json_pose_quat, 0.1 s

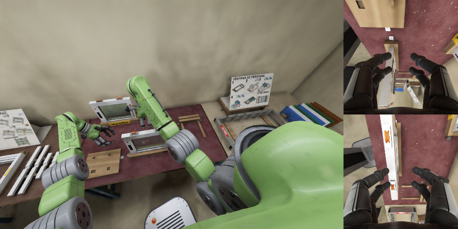R 544 -82 326, 0 0 -100, 97 -25 0, 50, tips 18 -32 147, 18 33 147, -18 33 146, -18 -33 147. L 629 167 189, -13 -48 -87, 97 -26 0, 40, tips 18 28 147, 18 -28 146, -18 -29 146, -18 28 147. Base. Camera 105 -32 865, 60 -29 -75, -43 -90 0
{"right": {"position": [0.544, -0.082, 0.326], "rotation": [0.001, 0.792, 0.611, 0.000], "gripper": 0.050, "thumb": [0.018, -0.032, 0.147], "index": [0.018, 0.033, 0.147], "middle": [-0.018, 0.033, 0.146], "ring": [-0.018, -0.033, 0.147]}, "left": {"position": [0.629, 0.167, 0.189], "rotation": [0.159, 0.766, 0.589, -0.205], "gripper": 0.040, "thumb": [0.018, 0.028, 0.147], "index": [0.018, -0.028, 0.146], "middle": [-0.018, -0.029, 0.146], "ring": [-0.018, 0.028, 0.147]}, "base": [0.000, 0.000, 0.000]}

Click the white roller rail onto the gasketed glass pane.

{"right": {"position": [0.574, -0.105, 0.354], "gripper": 0.051, "thumb": [0.018, -0.032, 0.146], "middle": [-0.018, 0.034, 0.147], "ring": [-0.018, -0.033, 0.146]}, "left": {"position": [0.629, 0.166, 0.189], "gripper": 0.041, "middle": [-0.018, -0.028, 0.146]}}
